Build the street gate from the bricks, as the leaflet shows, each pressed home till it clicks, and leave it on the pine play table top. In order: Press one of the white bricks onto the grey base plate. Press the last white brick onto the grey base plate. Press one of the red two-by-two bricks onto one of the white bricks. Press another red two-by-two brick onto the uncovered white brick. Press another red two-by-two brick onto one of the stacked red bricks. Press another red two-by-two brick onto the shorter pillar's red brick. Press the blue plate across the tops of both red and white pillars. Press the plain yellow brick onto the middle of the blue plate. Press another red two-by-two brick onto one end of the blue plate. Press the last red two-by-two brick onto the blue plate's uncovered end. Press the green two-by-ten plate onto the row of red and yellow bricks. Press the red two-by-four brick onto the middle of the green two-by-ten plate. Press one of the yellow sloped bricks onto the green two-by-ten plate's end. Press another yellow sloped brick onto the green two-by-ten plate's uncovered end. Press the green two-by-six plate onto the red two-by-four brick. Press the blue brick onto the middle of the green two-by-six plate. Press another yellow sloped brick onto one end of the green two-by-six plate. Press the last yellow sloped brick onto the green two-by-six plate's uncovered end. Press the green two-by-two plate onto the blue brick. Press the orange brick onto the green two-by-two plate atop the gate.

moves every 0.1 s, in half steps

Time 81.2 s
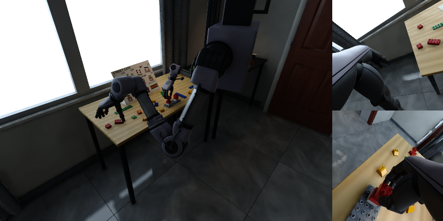C534 R503680565501600500435501424025t515528624i522568625m505567625r488543555l472540551e582634540 L433628424500600500590500456096t515512623i526395624m505394625r484394622l460398603e507631378

R502510500
R500508500
R498508500
R500506500
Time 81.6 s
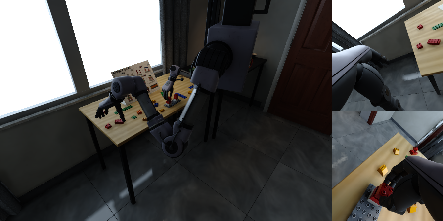C534 R503682565501600500435501424025t515528624i522568625m505568625r488543555l472540551e581635539 L433628424500600500590500456096t515512623i526395624m505394625r484394622l460398603e507631378

R502506500
R500506500
R498506500
R500506500
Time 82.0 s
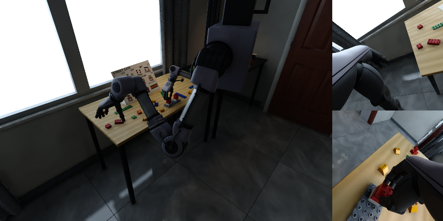C534 R503683565501600501435501424025t515528624i522568625m505568625r488543555l472540551e581635539 L433628424500600500590500456096t515512623i526395624m505394625r484394622l460398603e507631378

R504510499
R505512497
R507516496
R507518496
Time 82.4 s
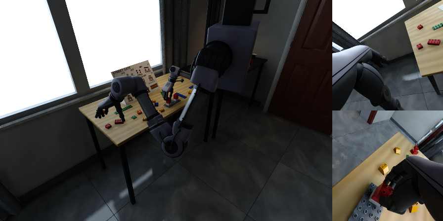C534 R503684565500600501435501424025t515528624i522568625m505568625r488543555l472540551e582635538 L433628424500600500590500456096t515512623i526395624m505394625r484394622l460398603e507631378

R507516496
R509518496
hold
hold
R503508497500500498500
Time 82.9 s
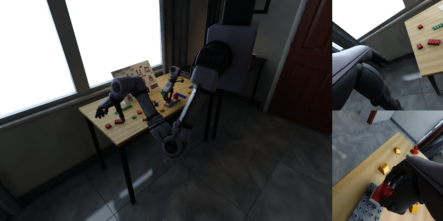C534 R503684565500600501435501424025t515528624i522567625m505567625r488543555l472540551e582635538 L433628424500600500590500456096t515512623i526395624m505394625r484394622l460398603e507631378

R502498500t504533487i499482495m500483494
R500498500t501512497i499494499m500494498
Rt500499500i500501500m500500499
Rm500500499
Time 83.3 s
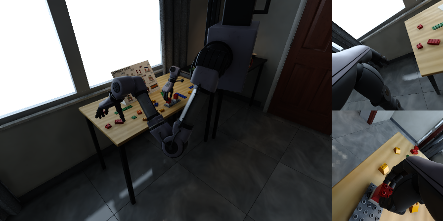C534 R503684565501600500435501424028t514525624i522569625m505568625r488543555l472540551e581635539 L433628424500600500590500456096t515512623i526395624m505394625r484394622l460398603e507632378

Ri500501500m500501500
Rt500500499i500501500
Rt500498499i500503500m500503500
Rt500493500i501507500m500507500r500499503l500499502
Rt501491501i501508500m500509500r500498506l500499504
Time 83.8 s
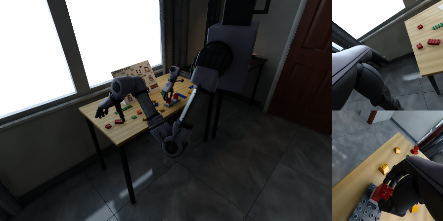C534 R503684565501600500435501424038t514521624i523574625m505574625r488542557l472540552e581635539 L433628424500600500590500456096t515512623i526395624m505394625r484394622l460398603e507631378

Rt501494501i500505500m500505500r500498508l500499504
Ri500501500m500501500r500498506l500499505
Rt500501500r500499504l500499504
R500496500t500501500r500500503l500499504
